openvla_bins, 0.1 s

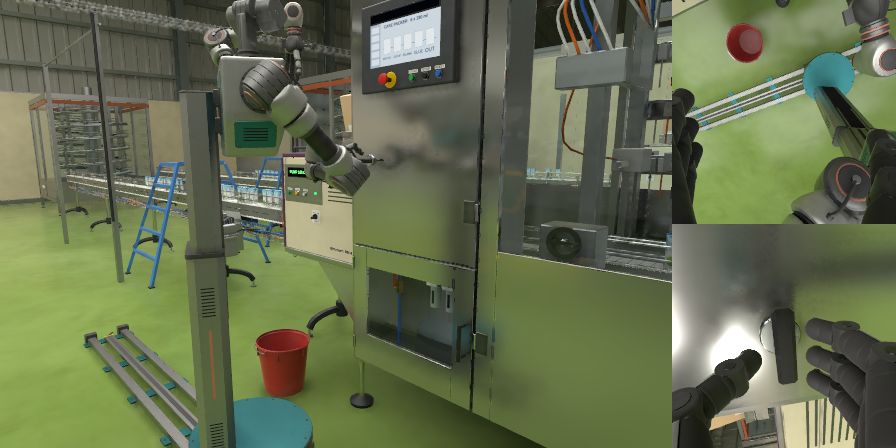R 98 -265 1827, 74 2 67, -9 99 7, 34, tips 0 -27 144, 23 25 146, 0 25 146, -23 25 146. L -168 -616 1828, 2 99 17, 28 16 -95, 126, tips 0 76 145, 23 -74 147, 0 -74 147, -23 -74 147. Base. Camera 1248, -2 -99 -17

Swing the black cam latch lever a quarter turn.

132 128 135 128 128 128 60 128 131 127 128 126 128 128 126 128 128 126 128 128 128 128 128 128 128 255 128 128 128 128 128 128 128 128 128 128 128 128 128 128 128
